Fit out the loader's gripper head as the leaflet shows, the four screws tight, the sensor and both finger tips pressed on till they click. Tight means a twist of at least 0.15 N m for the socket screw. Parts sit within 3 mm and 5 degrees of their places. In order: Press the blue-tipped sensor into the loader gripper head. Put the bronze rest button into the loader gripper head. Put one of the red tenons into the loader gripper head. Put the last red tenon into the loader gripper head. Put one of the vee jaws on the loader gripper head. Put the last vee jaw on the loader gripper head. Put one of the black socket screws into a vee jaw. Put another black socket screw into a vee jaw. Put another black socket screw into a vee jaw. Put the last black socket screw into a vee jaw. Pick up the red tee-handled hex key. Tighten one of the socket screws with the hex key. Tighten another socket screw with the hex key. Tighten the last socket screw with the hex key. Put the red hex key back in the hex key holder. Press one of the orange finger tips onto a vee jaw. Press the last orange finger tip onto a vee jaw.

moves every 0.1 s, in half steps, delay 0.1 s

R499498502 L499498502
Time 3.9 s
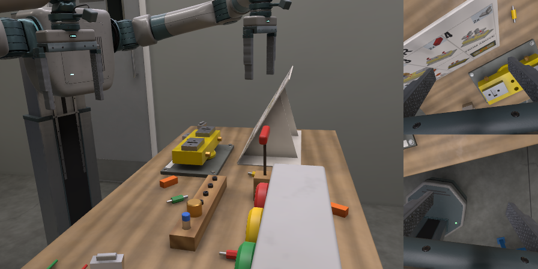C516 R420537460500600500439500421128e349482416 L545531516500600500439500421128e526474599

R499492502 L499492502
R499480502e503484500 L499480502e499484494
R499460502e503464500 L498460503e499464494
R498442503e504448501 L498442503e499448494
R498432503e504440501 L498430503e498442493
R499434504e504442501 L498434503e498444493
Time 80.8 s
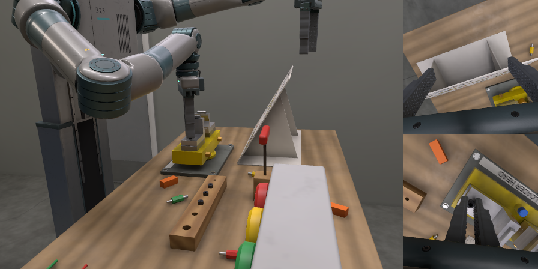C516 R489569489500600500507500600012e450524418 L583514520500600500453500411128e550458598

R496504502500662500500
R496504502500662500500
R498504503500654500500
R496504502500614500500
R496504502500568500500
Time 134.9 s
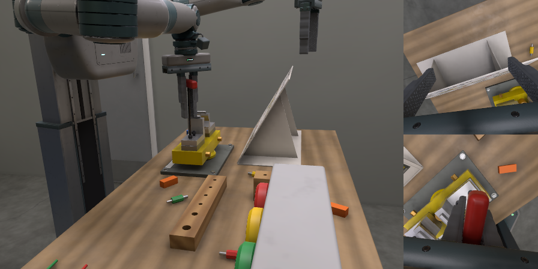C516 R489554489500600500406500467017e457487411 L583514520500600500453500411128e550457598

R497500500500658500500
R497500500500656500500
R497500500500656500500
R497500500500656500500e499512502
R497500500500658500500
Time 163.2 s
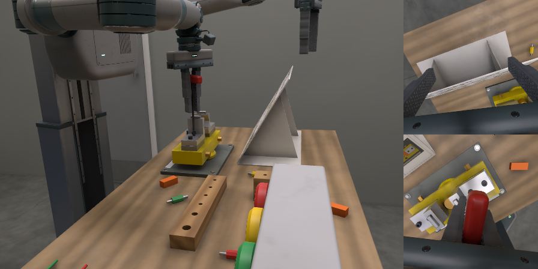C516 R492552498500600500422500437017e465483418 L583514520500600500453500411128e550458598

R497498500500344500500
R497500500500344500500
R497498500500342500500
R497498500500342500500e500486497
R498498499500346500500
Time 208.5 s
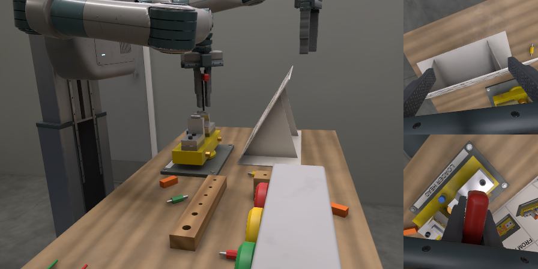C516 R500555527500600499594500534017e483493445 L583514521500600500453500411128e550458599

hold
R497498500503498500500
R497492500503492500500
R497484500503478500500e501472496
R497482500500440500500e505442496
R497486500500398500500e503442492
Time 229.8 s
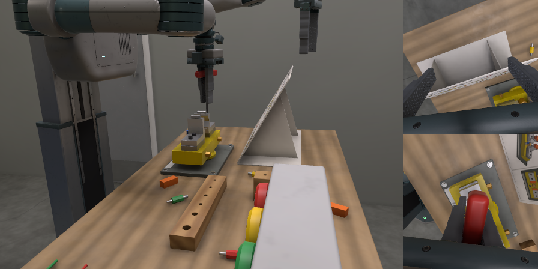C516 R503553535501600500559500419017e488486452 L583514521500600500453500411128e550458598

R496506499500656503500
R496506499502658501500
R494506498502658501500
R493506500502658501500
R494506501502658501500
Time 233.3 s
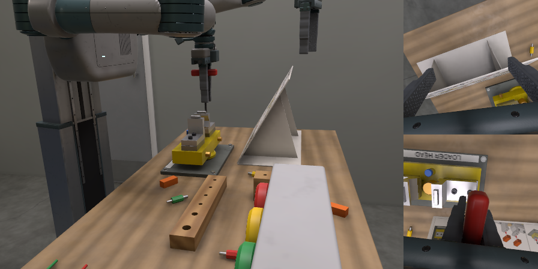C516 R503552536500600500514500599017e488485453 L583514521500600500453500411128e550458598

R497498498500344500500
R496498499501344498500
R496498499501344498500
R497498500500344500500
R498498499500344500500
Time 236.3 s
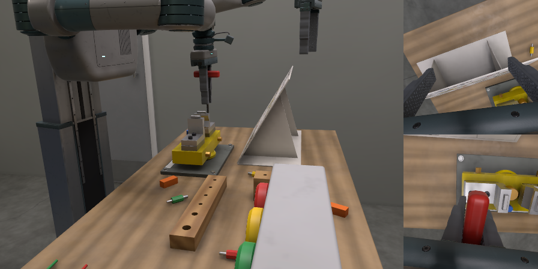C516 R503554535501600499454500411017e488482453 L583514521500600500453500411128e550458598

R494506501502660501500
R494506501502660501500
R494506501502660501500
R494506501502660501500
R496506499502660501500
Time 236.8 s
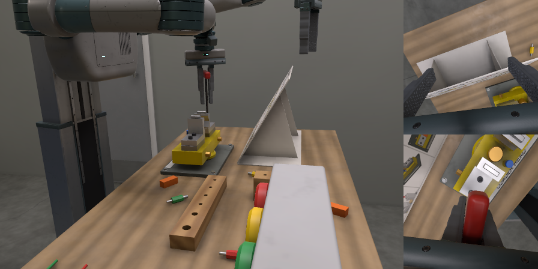C516 R503554535500600499400500497017e488485453 L583514521500600500453500411128e550458598

R496506499502660501500
R496506499500658500500
R496506502500658500500
R496506502500658500500
R496506502501660498500
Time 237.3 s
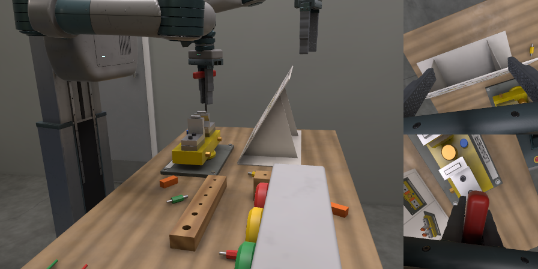C516 R503554535500600499458501591017e488488453 L583514521500600500453500411128e550458598

R497506500501660498500
R497506500503660500500
R497506500503660500500
R497506500503658500500e495520494
R496506502501658498500
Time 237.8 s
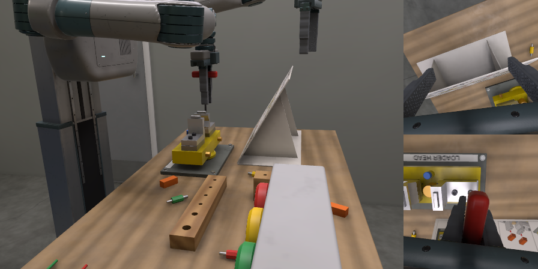C516 R503554535500600500559500581017e487492453 L583514520500600500453500411128e550458598

R496506502500630500500
R496506502500584500500
hold
hold
R497506500503506500500
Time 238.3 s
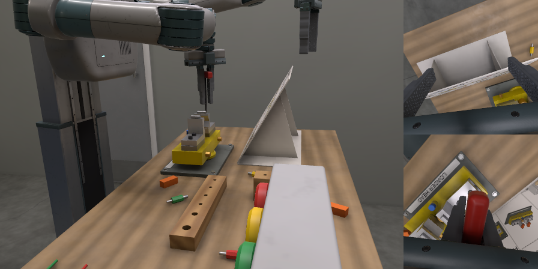C516 R503554535500600499593500537017e487493453 L583514521500600500453500411128e550458598

hold
hold
R497500500501496498500
R497494500500488500500
R497490500500458500500e502462491
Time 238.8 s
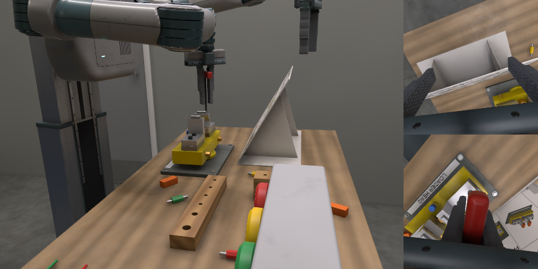C516 R503554535500600500593500538017e487493453 L583514521500600500453500411128e550458598

R497488500500416500500e504448495
R497488500500378500500e502452491
R496494499502356501500
R496496499502348501500
R497498498500346500500
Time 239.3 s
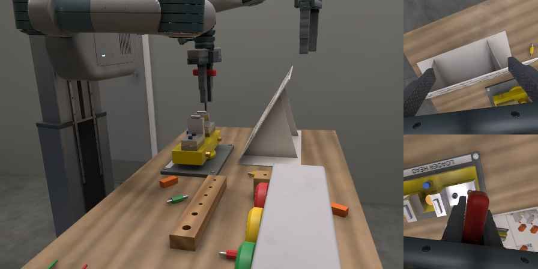C516 R503552536500600500551500586017e488486453 L583514521500600500453500411128e550458598

R498498499501344498500
R497498500501344498500
R497498500500344500500
R496498499500344500500
R496498499500344500500
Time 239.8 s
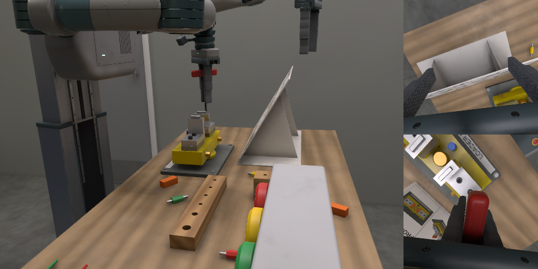C516 R503553535500600500451500587017e488484452 L583514521500600500453500411128e550458598

R496498499500344500500
R498498499500344500500
R498498499500344500500
R498500499500344500500
R496500499500344500500
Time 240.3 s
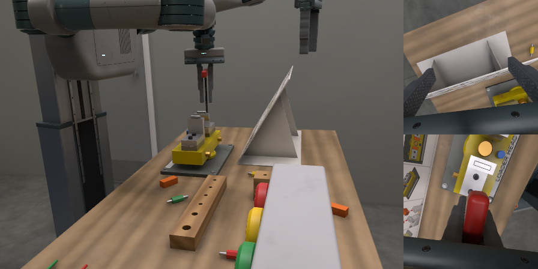C516 R503553535500600500400500500017e488482453 L583514521500600500453500411128e550458598

R496500499500344500500
R496498499500342500500
R498498499500342500500
R498498499500344500500
R498498499500344500500
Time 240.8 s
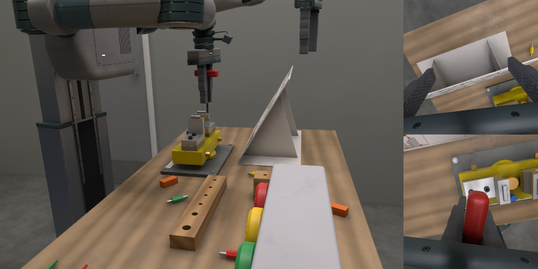C516 R503553535500600500451500413017e488481452 L583514521500600500453500411128e550458598

R498498499500344500500
R498498499500344500500
R497498500500344500500
R496498499500344500500
R496500499500368500500
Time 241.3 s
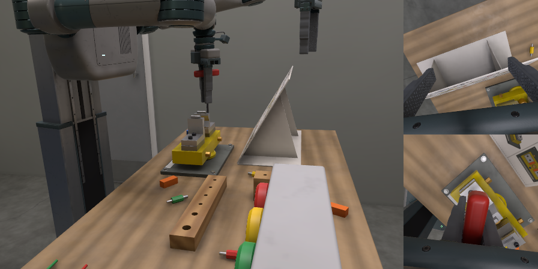C516 R503553535500600500552500415017e488480452 L583514521500600500453500411128e550458598

R496506499
R496510499500484500500
R496508499501556498500
R497506500501608498500
R497504500500640500500
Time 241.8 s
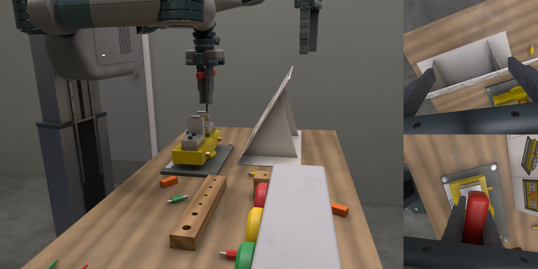C516 R502554535500600500574500433017e488480452 L583514521500600500453500411128e550458598

R497504500500652500500
R496504499500658500500
R496504499500658500500
R496504499500658500500
R496504499502658501500e498512496
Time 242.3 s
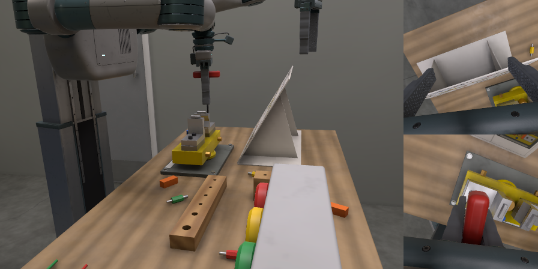C516 R503554536501600500472500404017e488482453 L583514521500600500453500411128e550458598

R496504499502660501500
R494504501502660501500
R494504501502660501500
R494504501502658501500
R494504501502658501500
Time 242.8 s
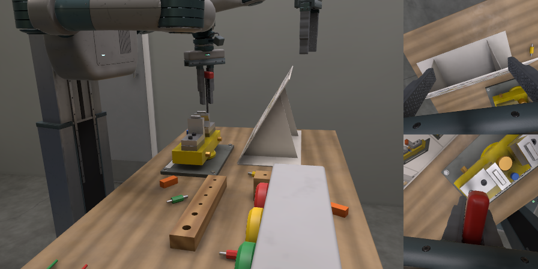C516 R503554535501600499405501468017e488483453 L583514520500600500453500411128e550458598

R494504501502658501500
R494504501502660501500
R494504501502660501500
R494504501502660501500
R496504499502658501500e496516492
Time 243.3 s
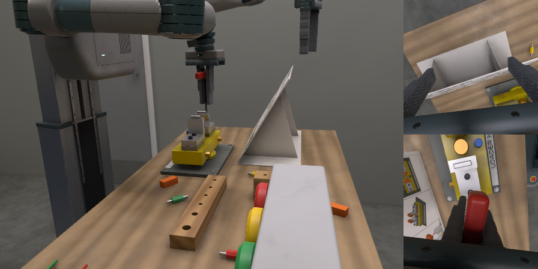C516 R503554536500600499434500575017e488487453 L583514521500600500453500411128e550458598

R496504499500658500500
R496504499500658500500
R496504499500660500500
R496504499502660501500
R494506501502660501500
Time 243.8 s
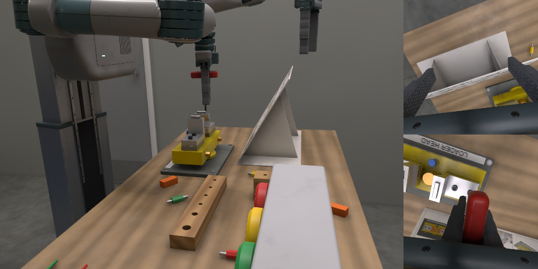C516 R503554535500600500533500594017e488489453 L583514521500600500453500411128e550458598

R494506501502660501500
R494504501500644500500
R494504501500602500500
hold
R496504499502524501500
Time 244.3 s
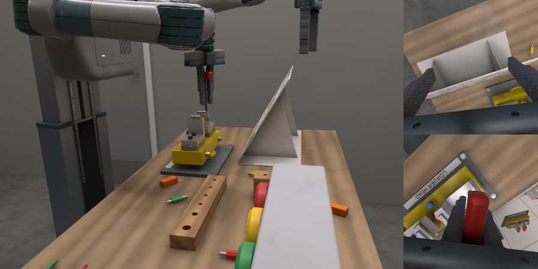C516 R503554535500600499591500541017e487492453 L583514521500600500453500411128e550458598

hold
hold
hold
R497498500500494500500
R496490502500480500500e501486496
R496488502500440500500e503454492
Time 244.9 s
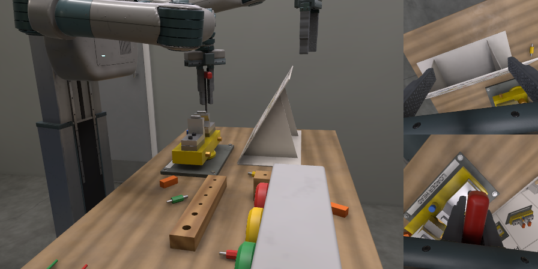C516 R503554535500600500593500536017e487492453 L583514521500600500453500411128e550458598

R497488500500400500500e503448492
R496492499500368500500e502458497
R497494500500352500500e501478498
R496498499500346500500
R497498500502344501500
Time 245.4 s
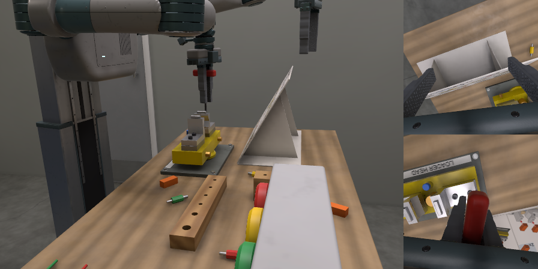C516 R502553536500600500544500590017e488485453 L583514521500600500453500411128e550458598

R498498499502344501500
R498498499502344501500
R497498498501344498500
R496498499501344498500
R496498499501344498500
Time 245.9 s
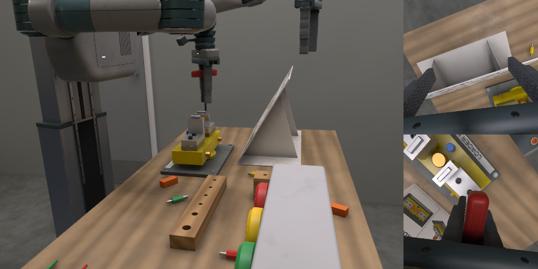C516 R502553536500600500444500583017e488484452 L583514521500600500453500411128e550458598

R496498499500344500500
R497498500500344500500e500488500
R498498499500344500500
R498500499500344500500
R497500498500344500500
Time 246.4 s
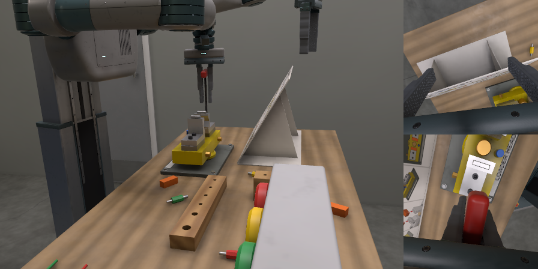C516 R502553536500600500400500492017e488481453 L583514521500600500453500411128e550458598

R497498498500344500500
R497498498500342500500
R497498500500342500500
R497498500500344500500
R497498500500344500500
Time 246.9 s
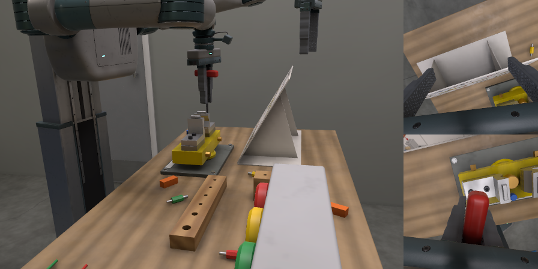C516 R502553535500600500449500414017e488481452 L583514521500600500453500411128e550458598

R498498499500344500500
R497498498500344500500
R497498498500344500500
R496498499500346500500
R497504498501386498500
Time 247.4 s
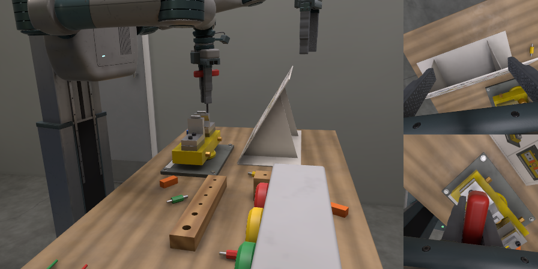C516 R503553535500600500550500413017e488480452 L583514521500600500453500411128e550458598

R497508498501440498500
R497510498500516500500
R497508498500580500500
R498504499500624500500
R497504498500646500500e498508496
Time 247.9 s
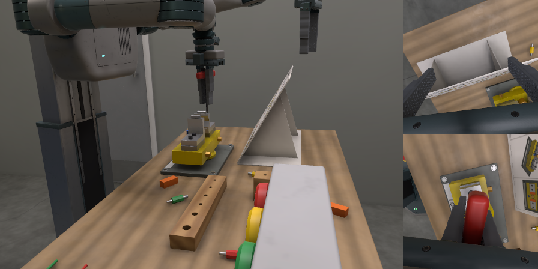C516 R502554535500600500575500434017e488481452 L583514521500600500453500411128e550458598

R497504498500654500500
R497504498500658500500
R497504498499660502500
R496504499499660502500
R496504499499660502500
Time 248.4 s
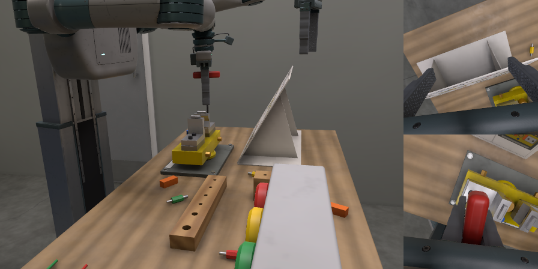C516 R503554535501600500474500404017e488482452 L583514521500600500453500411128e550457598

R496504499500658500500
R496504499500658500500e500510497
R496504499502658501500
R496504499502660501500
R496504499502660501500
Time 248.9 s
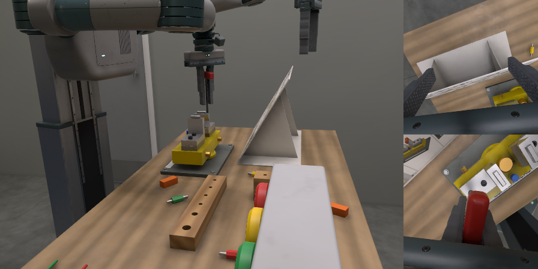C516 R503554535501600499406500466017e488483453 L583514521500600500454500411128e550458598

R496504499500660500500
R494504501500658500500
R494504501500658500500
R496504499502658501500
R497504500503660500500
